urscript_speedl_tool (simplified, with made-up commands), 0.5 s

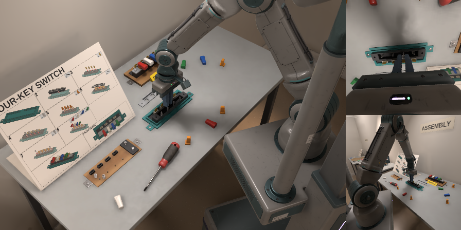R -12 1013 971, 0 100 0, -66 0 -75, 9. Base. Camera 1076, 0 75 67, 100 -1 0

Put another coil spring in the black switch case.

speedl(in_tool([0.001, -0.001, 0.023, 0.00, 0.00, 0.00]), a=5)
rq_move(239)
set_base([0.000, 0.000, 0.000])
